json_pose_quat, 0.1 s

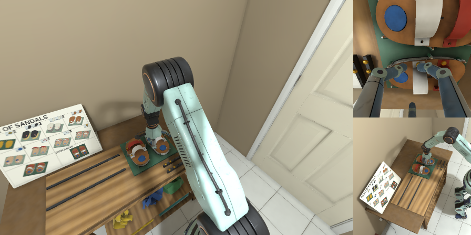R 447 -213 71, -1 0 -100, 66 -75 0, 80, tips 0 -21 147, 18 10 147, -88 51 135. Base. Camera 23 142 737, 46 -61 -65, -80 -60 0
{"arm": {"position": [0.447, -0.213, 0.071], "rotation": [0.001, -0.936, -0.351, 0.002], "gripper": 0.080, "thumb": [0.000, -0.021, 0.147], "index": [0.018, 0.010, 0.147], "middle": [-0.088, 0.051, 0.135]}, "base": [0.000, 0.000, 0.000]}

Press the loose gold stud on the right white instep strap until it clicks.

{"arm": {"position": [0.444, -0.213, 0.063], "rotation": [0.002, -0.937, -0.351, 0.004], "middle": [-0.089, 0.052, 0.135]}}
